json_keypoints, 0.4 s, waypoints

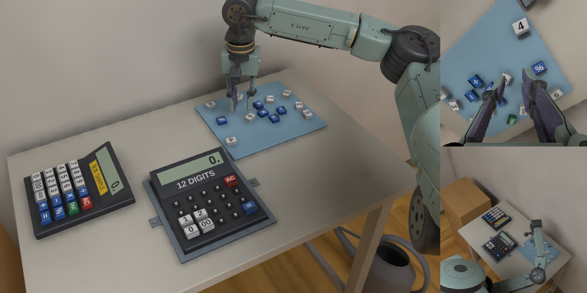R 765 108 891, -1 0 -100, 57 82 -1, 27. Base. Camera -9 459 1510, 70 -26 -67, -38 -92 -4
{"arm": {"points": [766.0, 108.1, 1011.4, 751.4, 88.7, 891.5, 778.3, 127.5, 891.3]}, "base": [0.0, 0.0, 0.000]}

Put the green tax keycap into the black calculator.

{"arm": {"points": [855.5, 41.5, 996.7, 838.2, 25.9, 876.7, 873.6, 57.2, 876.8]}, "base": [0.0, 0.1, 0.000]}
